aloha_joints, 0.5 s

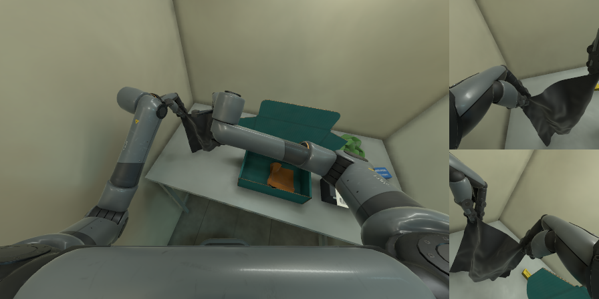R joints 48 31 -58 112 9 -82 76, 590 32 281, 28 12 -95, 96 4 28, 0, tips 12 46 122, 23 47 124, 6 55 128, -12 43 118. L joints 18 23 -9 113 28 -74 31, 623 177 253, 14 -36 -92, -99 0 -15, 0, tips 14 -41 125, 24 -51 125, 6 -52 126, -13 -48 121. Torso joints 760. Base. Head 0 54. Camera 123 0 685, 58 0 -81, 0 -100 0
[0.319, 0.397, -0.158, 1.973, 0.486, -1.296, 0.547, 0.00, 0.014, -0.041, 0.125, 0.024, -0.051, 0.125, 0.006, -0.052, 0.126, -0.013, -0.048, 0.121, 0.838, 0.544, -1.011, 1.963, 0.151, -1.432, 1.319, 0.00, 0.012, 0.046, 0.122, 0.023, 0.047, 0.124, 0.006, 0.055, 0.128, -0.012, 0.043, 0.118, 0.760, 0.000, 0.000, 0.000, 0.001, 0.949]

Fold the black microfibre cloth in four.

[0.392, 0.484, -0.173, 1.977, 0.496, -1.270, 0.401, 0.00, 0.019, -0.059, 0.118, 0.023, -0.040, 0.120, 0.006, -0.047, 0.123, -0.012, -0.047, 0.120, 0.867, 0.457, -0.990, 1.899, 0.119, -1.594, 1.430, 0.00, 0.021, 0.078, 0.105, 0.022, 0.029, 0.114, 0.006, 0.037, 0.119, -0.013, 0.042, 0.118, 0.760, 0.000, 0.000, 0.000, 0.001, 0.948]
